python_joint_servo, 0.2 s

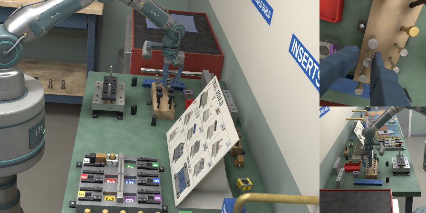R joints -38 55 71 0 53 -64, 569 427 78, 0 1 -100, -98 -20 0, 25. Torso joints 276. Base. Camera 741 -1396 967, -9 87 -48, 98 16 11
arm.servo_j([-0.669, 0.967, 1.238, 0.006, 0.928, -1.109])
arm.gripper.move(0.025)
torso.move(0.276)
base.move(0.000, 0.000, 0.000)

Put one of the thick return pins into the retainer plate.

arm.servo_j([-0.669, 0.969, 1.233, 0.006, 0.933, -1.109])
arm.gripper.move(0.000)
